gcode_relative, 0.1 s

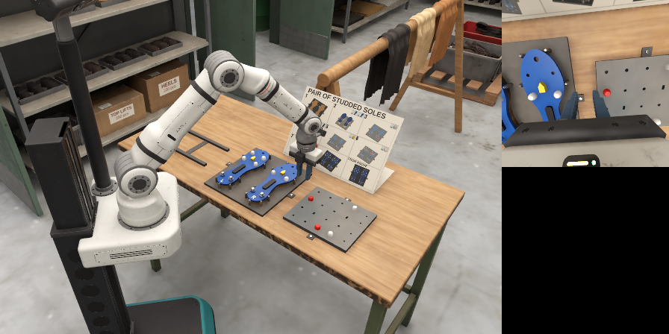R 630 129 72, 1 0 -100, 65 -76 0, 27. Base. Camera 228 -1059 1022, 14 79 -59, 99 -17 0

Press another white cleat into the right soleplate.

G91 G1 X18.4 Y-16.1 Z-1.0
